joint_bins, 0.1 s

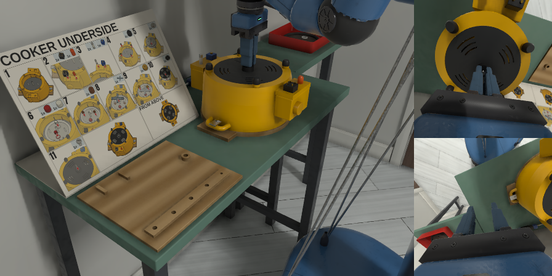R joints 18 -18 130 0 -111 5, 300 -285 184, 0 0 -100, 38 93 0, 38. L joints -38 13 89 0 -103 30, 419 -55 146, -2 0 -100, 15 99 0, 9. Torso joints 785. Base. Camera 88 840 520, 38 -75 -54, -89 -45 0

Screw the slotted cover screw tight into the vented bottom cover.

128 128 128 128 128 128 102 128 128 127 127 128 87 0 128 128 128 128
